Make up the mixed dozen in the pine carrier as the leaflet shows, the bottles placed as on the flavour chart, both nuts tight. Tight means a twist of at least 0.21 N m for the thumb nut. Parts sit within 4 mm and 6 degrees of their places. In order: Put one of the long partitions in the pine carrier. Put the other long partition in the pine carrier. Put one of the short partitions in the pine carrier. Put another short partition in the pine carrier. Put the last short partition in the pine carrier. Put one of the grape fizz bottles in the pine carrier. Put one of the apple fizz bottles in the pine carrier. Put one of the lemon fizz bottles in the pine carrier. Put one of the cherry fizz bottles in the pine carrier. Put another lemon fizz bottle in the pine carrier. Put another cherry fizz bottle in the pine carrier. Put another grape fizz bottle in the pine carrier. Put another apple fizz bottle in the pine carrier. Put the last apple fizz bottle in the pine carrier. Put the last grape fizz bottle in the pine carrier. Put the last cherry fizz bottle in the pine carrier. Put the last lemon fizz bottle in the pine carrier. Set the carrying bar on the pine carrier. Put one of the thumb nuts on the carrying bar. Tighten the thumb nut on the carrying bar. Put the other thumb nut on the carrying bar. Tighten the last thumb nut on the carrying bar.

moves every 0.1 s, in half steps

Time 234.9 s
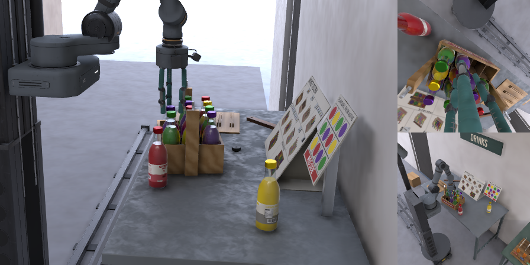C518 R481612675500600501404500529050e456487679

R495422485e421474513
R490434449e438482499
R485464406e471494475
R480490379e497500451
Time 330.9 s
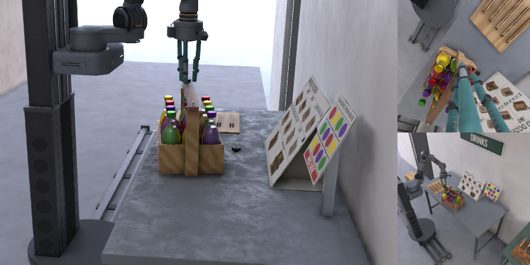C518 R492599720501600500515500599038e458491754

R500500500500430500500
R500500500500412500500
R500500500500402500500
R500500500500398500500
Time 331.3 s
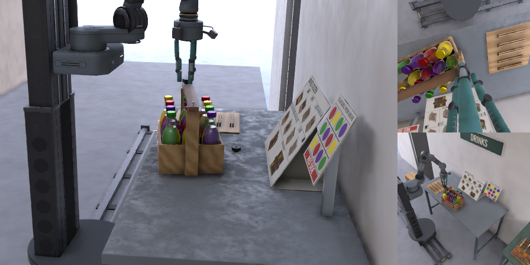C518 R492599720500600499449501586038e458490753

R500500500500398500500
R500500500500398500500
R500500500500398500500
R500500500500398500500
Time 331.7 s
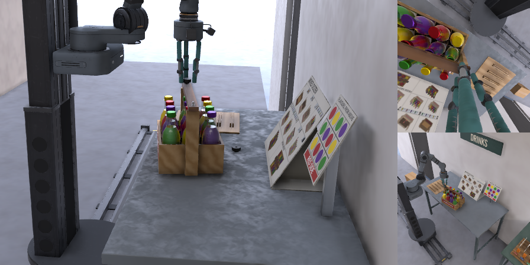C518 R492599720500600499403501525038e457490752

R499500499500398500500
R499500499500398500500
R500500500501400501500
R500500500501400501500
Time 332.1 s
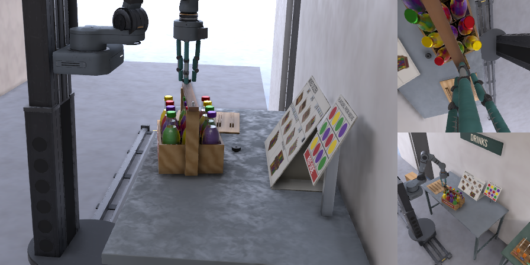C518 R492599720500600499413500450038e456489750

R500500500501398499500
R500500500501398499500
R500500500500398500500e498500496
R500500500501398501500
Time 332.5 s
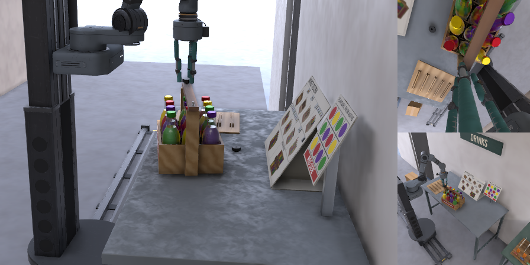C518 R492599720501600499475499403038e455488748

R501500501500398500500
R500500500500398500500
R499500499500398500500
R500500500500400500500
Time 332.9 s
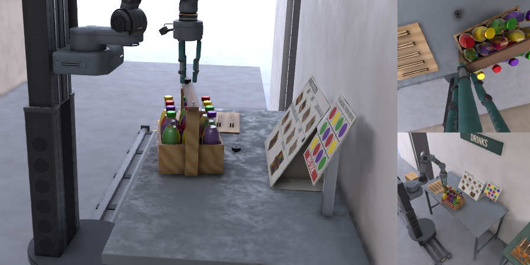C518 R492599720501600499550499413038e454488746

R500500500500398500500
R500500500500398500500
R500500500500400500500
R500500500500402500500
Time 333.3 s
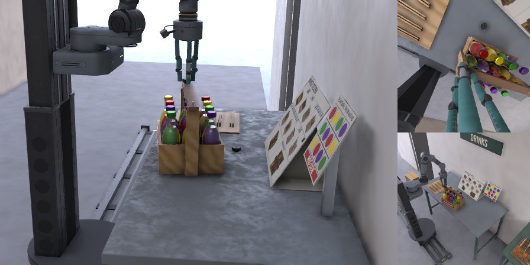C518 R492599720501600499596499473038e453487743

R500500500500414500500
R499500499501432501500
R499500499500460500500
R500500500500486500500
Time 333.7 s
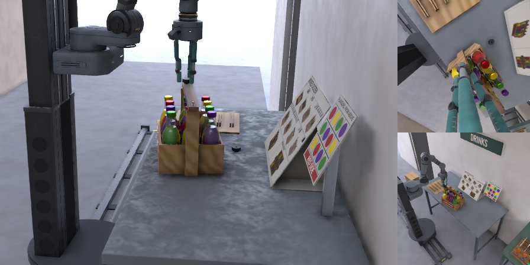C518 R492599720501600499599499516038e451487741

hold
hold
R500500500500500500488
hold
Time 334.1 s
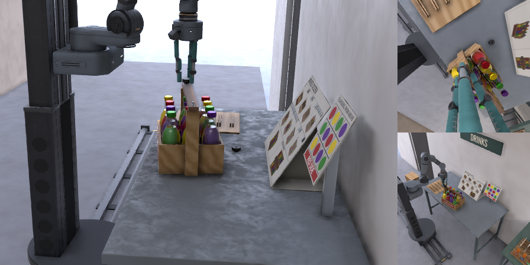C518 R492599720501600499599499516034e452487741

hold
hold
R501500499500502500500
R501500499500522500500
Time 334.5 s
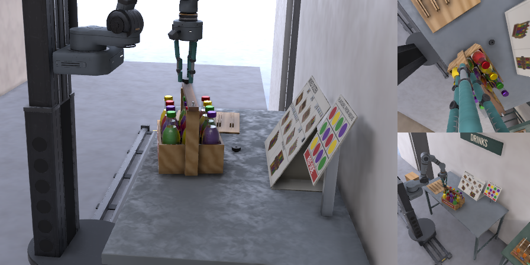C518 R492599720500600500599500514030e452487741

R501500499500548500494
R501500499500572500500
R501500499500588500500
R501500499500598500500
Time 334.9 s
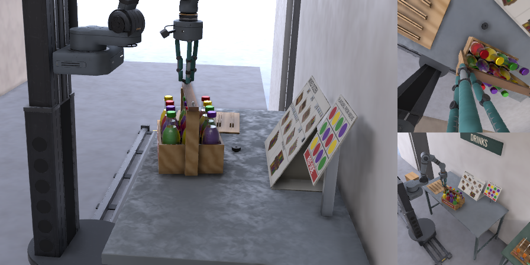C518 R492599720500600500590499457029e453488742

R501500499500602500500
R501500499500602500500
R501500499500602500500
R501500499499602499500
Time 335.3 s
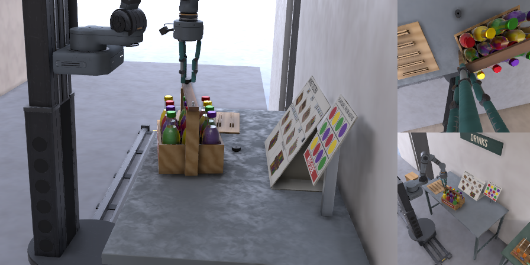C518 R492599720500600500533499406029e454488745

R500500500499602499500
R500500500500602500500
R500500500500602500500
R500500500500602500500
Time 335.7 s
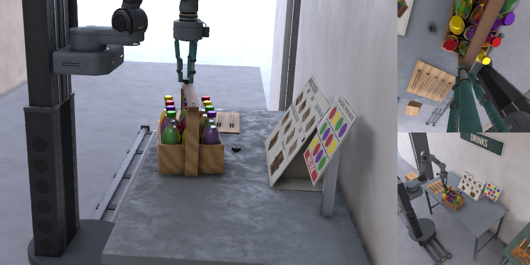C518 R492599720500600499456500410029e455488748

R500500500500602500500
R500500500500602500500
R501500501500602500500
R501500501500602500500
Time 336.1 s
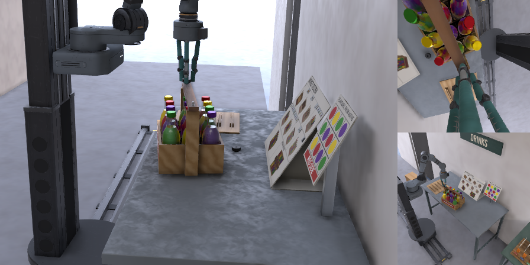C518 R492599720500600499406500467029e456489749

R501500501500602500500
R501500501499602499500
R501500501499602499500
R501500501500602500500
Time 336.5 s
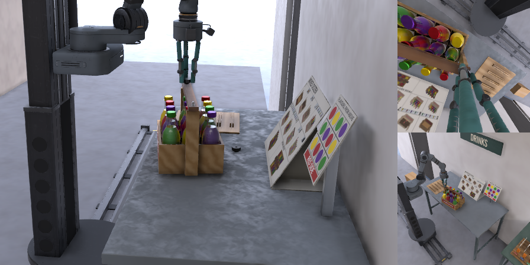C518 R492599720500600499410501544029e457490751

R501500501500602500500
R503500500500602500500
R504500501500602500500
R504500501500600500500
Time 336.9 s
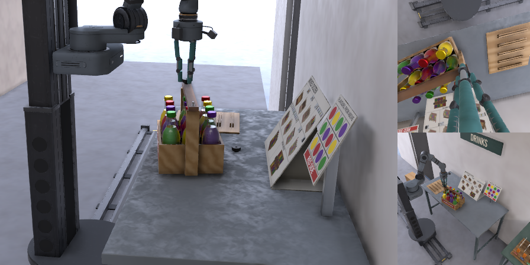C518 R492600720500600500467501595029e458491753

R504500501500598500500
R504500501499586499500
R503500500499570499500
R503500500500542500500
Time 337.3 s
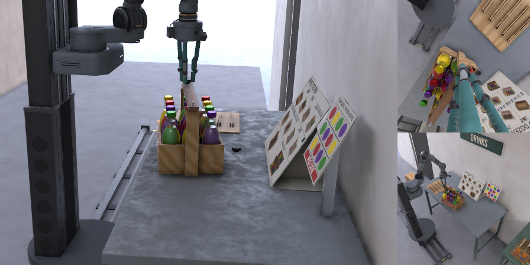C518 R492600720500600499526501597029e458491754

hold
hold
R503500500500500500515
R503500500500500500508
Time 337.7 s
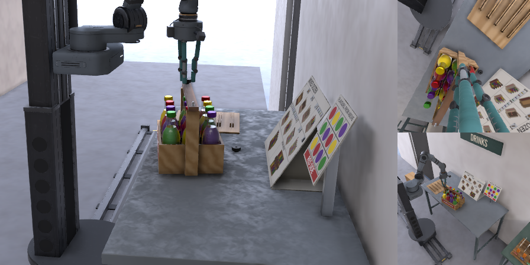C518 R492599720500600499529501596033e458491754

hold
R501502501500498500500
R500500500500496500500
R500500500500478500500
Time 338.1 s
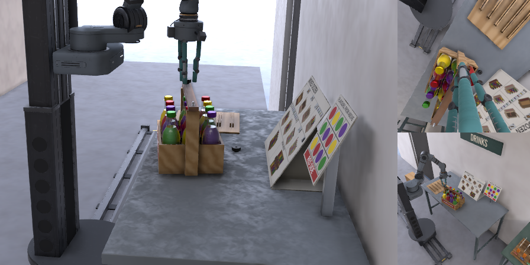C518 R492600720500600499528501596038e458491754

R500500500500454500500
R500500500500428500500
R500500500500410500500
R500500500500402500500
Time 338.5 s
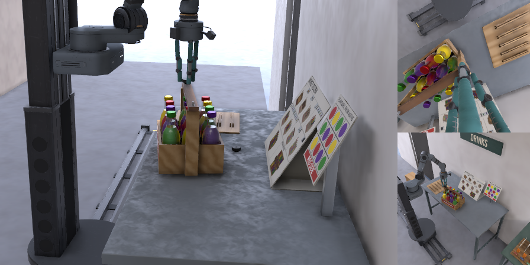C518 R492600720500600499468501595038e458491753

R500500500500398500500
R500500500500398500500
R500500500500398500500
R500500500500398500500
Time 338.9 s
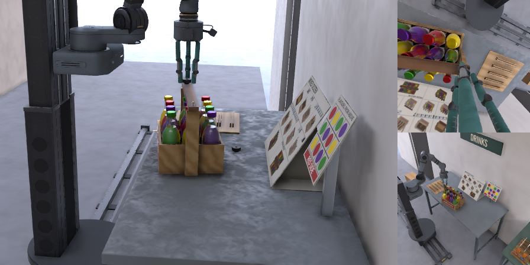C518 R492600720501600499410501544038e457490752

R499500499501398501500e500500497
R499500499501398501500
R500500500500398500500
R500500500500398500500
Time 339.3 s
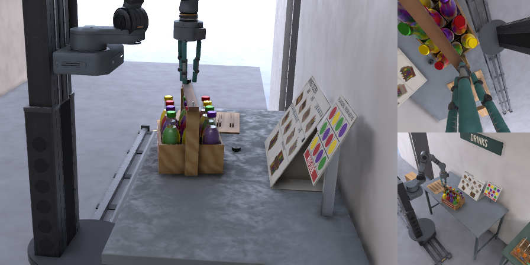C518 R492600720500600499405500468038e457489751

R500500500500398500500
R500500500501398501500
R500500500501398501500
R500500500500398500500
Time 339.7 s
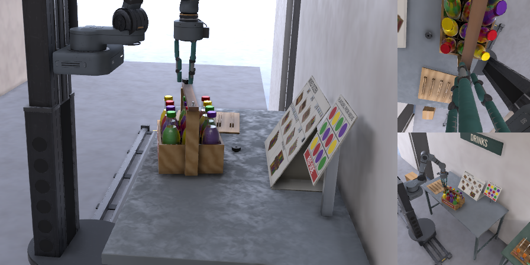C518 R492600720500600499456499410038e456489749

R500500500500398500500
R500500500501398501500
R500500500501396501500
R499500499500398500500
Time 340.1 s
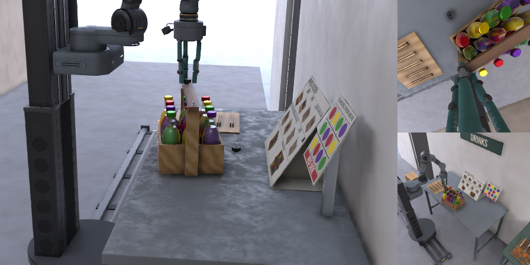C518 R492600720500600499533499406038e455488747

R499500499500398500500
R500500500501398501500
R500500500501396501500
R500500500500398500500
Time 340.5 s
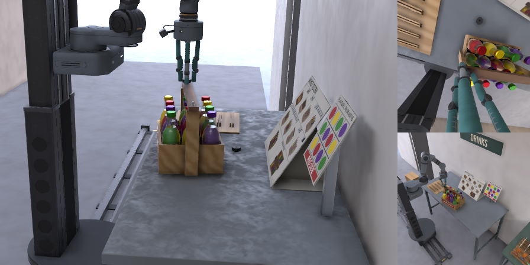C518 R492600720500600499590499457038e453488744

R500500500501404499500
R500500500501416501500
R500500500500430500500
R500500500500458500500
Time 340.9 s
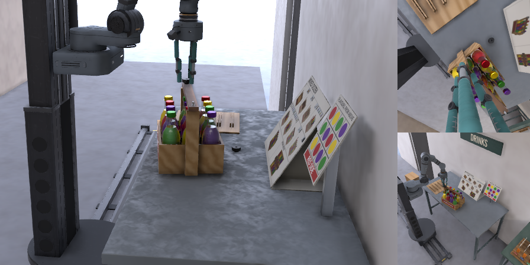C518 R492600720501600499599500515038e452488741

R500500500500486500500
hold
hold
R500500500500500500488
hold
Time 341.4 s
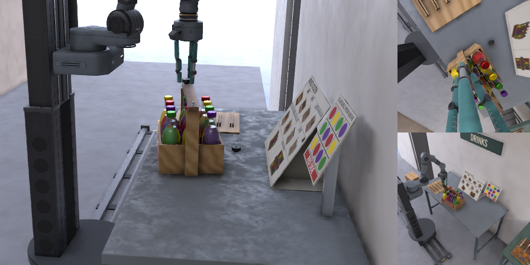C518 R492600720501600499598500518038e452488741

hold
hold
hold
hold
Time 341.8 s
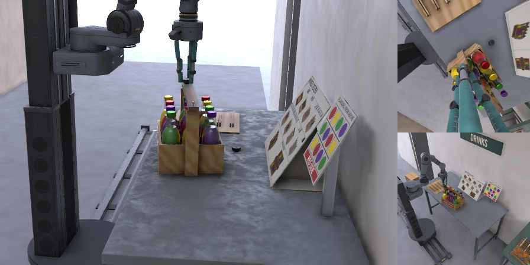C518 R492600720501600499598500518030e452488741

R500500500500502500494
R500500500500522500500
R500500500501548499500
R500500500501572499500
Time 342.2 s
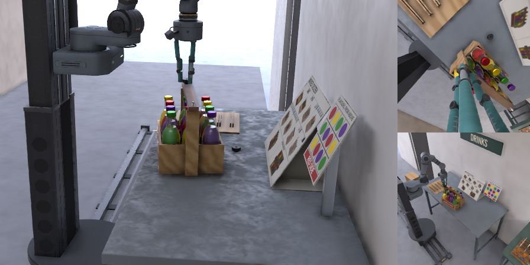C518 R492600720501600499600499493030e452488741

R500500500500588500500
R501500501500598500500
R501500501500602500500
R501500501500602500500e510502518
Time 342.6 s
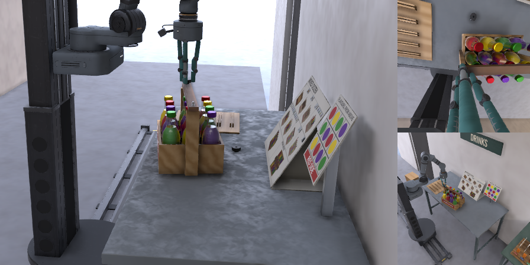C518 R492600720500600499574499433029e453488744

R501500501501602499500
R501500501501602499500
R501500501501602499500
R501500501500602500500
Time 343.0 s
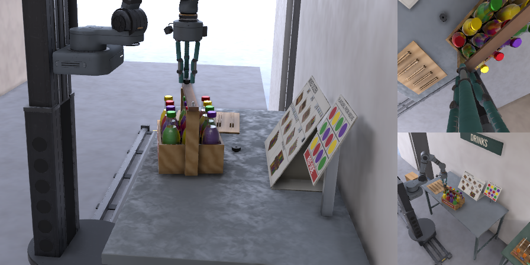C518 R492600720500600499506499400029e455488747

R503500500500602500500
R503500500500602497500
R503500500499604499500
R503500500500602500500
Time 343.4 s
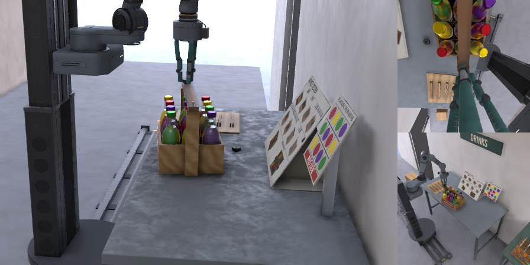C518 R492600720500600499433500426029e456489749

R503500500500602500500
R503500500499602499500
R503500500499602499500
R503500500499602499500
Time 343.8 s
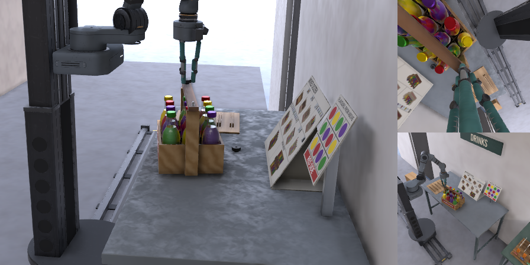C518 R492600720500600500400500495029e457490751

R503502500499602499500
R503502500499602499500
R503502500499602499500
R503502500499602499500
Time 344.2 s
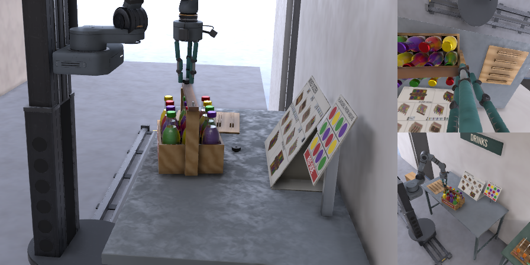C518 R492600720500600500433501574029e458490752

R501502499500602500500
R501502499500600500500
R501502499500598500500
R501502499500586500500
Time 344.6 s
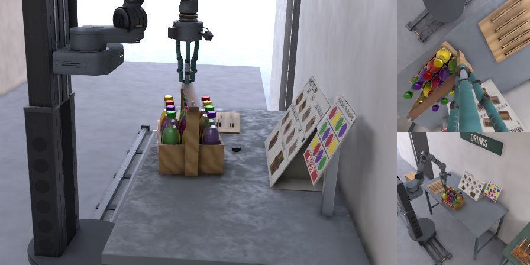C518 R492600720500600500502500600029e458491754

R501502499500568500500
R501502499500542500500
R501502499500516500500
hold
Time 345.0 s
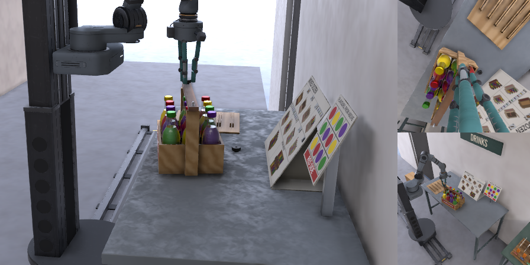C518 R492600720501600500528500596029e458492754

hold
R501500499500498500515
R501500499500498500508
hold
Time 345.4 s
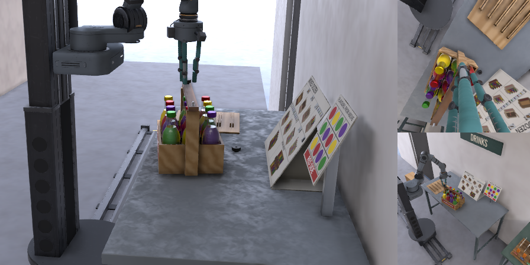C518 R492600720501600500528500596038e458492754

hold
R499500501500490500500
R499500501500466500500
R501500501500440500500
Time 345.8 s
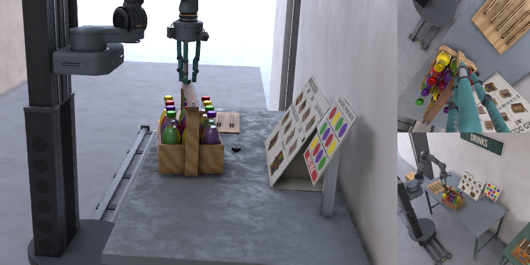C518 R492600720501600500510500600038e458491754

R500502500500420500500
R500502500500406500500
R500500500500400500500
R500498500500398500500
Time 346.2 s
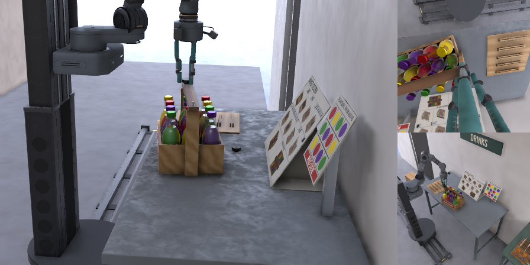C518 R492600720500600499450501586038e458491753

R500500500500398500500
R500500500500398500500
R500500500500400500500
R500500500500398500500
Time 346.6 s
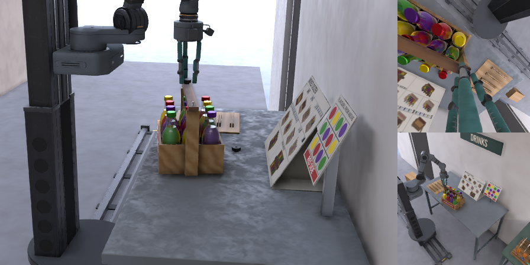C518 R492600720500600499401501516038e457490752

R500500500500398500500
R499500499500398500500
R499500499501398501500
R500500500501400501500
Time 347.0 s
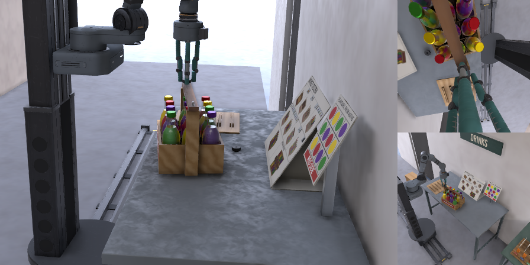C518 R492600720500600499419500441038e456489750

R500500500500398500500
R500500500500398500500
R500500500501398501500e498500493
R500500500501398501500
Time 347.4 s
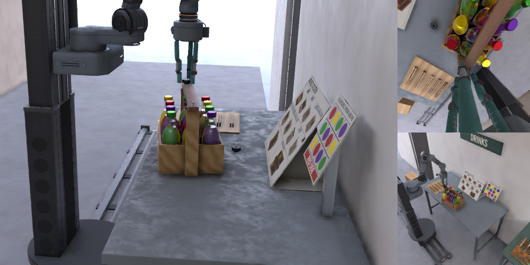C518 R492600720500600499475499403038e456489748

R500500500500398500500
R500500500500400500500
R500500500501398501500
R500500500501398501500
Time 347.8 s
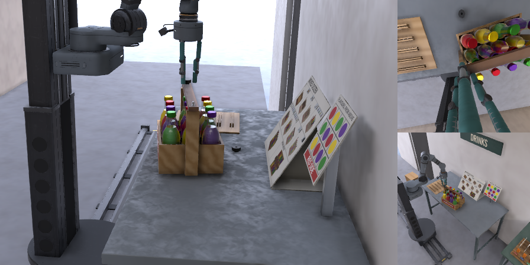C518 R492600720500600499559499419038e454488746

R500500500500398500500
R500500500500400500500
R500500500500400500500
R500500500501408501500
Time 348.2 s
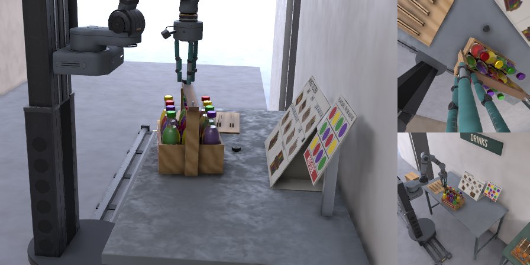C518 R492600720501600499597499474038e453488743

R499500499501422501500
R499500499500444500500
R500500500501474499500
hold
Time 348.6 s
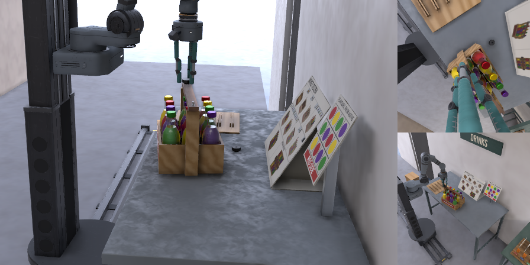C518 R492600720501600499599499517038e452488741

R500502500500500500500
hold
R500500500
R500498500500500500484
